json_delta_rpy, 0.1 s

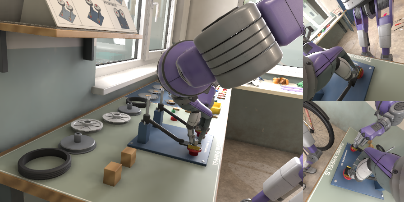R 297 -76 56, -1 0 -100, 17 99 -1, 3, tips 14 34 123, 16 60 125, 7 44 64, -10 41 57. L 295 75 57, 1 0 -100, 64 77 0, 3, tips 15 -34 124, 16 -60 125, 7 -44 65, -10 -41 57. Base. Camera 231 756 349, 29 -92 -27, -94 -33 10

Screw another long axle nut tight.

{"right": {"position": {"x": -1.2, "y": 0.5, "z": -0.4}, "rotation": {"roll": 0.3, "pitch": 0.1, "yaw": -10.5}, "grip": 0.00}, "left": {"position": {"x": -0.4, "y": -0.9, "z": -0.1}, "rotation": {"roll": 0.3, "pitch": 0.2, "yaw": -10.6}, "grip": 0.00}}
